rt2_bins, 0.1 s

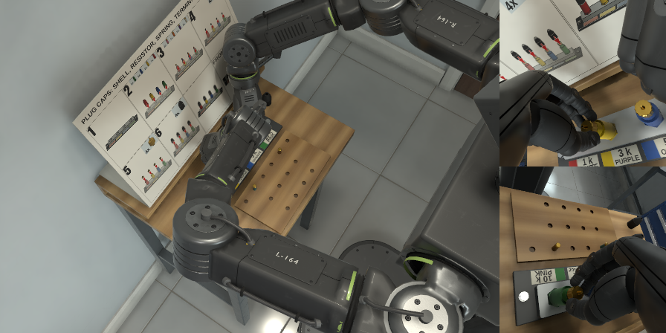R 532 -88 85, 13 -14 -98, -70 68 -19, 12, tips 12 27 104, 20 51 105, 5 51 105, -9 33 56, -18 33 50. L 531 31 84, -18 -6 -98, -94 -30 19, 11, tips 12 -27 105, 21 -50 106, 5 -52 106, -8 -34 55, -17 -33 50. Base. Camera 187 399 1189, 24 -32 -92, -83 -56 -2

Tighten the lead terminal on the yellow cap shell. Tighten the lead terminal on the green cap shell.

0 128 128 127 128 127 118 234 128 128 128 128 127 128 128 127 128 128 128 128 128 128 128 128 128 128 128 128 119 255 128 128 128 128 128 128 128 128 128 128 128 128 128 128 128 128 128 128
